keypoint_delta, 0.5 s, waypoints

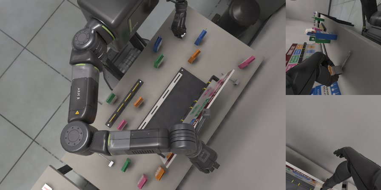R 202 830 -86, 0 100 0, 81 0 -59, 96, tips 15 -12 123, 21 106 124, 4 106 125, -13 107 122, -28 104 102. L 231 1269 521, 52 76 -39, 60 0 80, 12, tips 15 -29 124, 15 -66 125, 6 -45 63, -10 -42 56, -22 -41 51. Base. Camera 1302, 0 99 13, 100 0 0

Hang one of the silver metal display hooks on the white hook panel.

R500500500499499501499499501 L500440449492500491506500509t501487496i502514496m500500500r499498499l500500500 B500500500
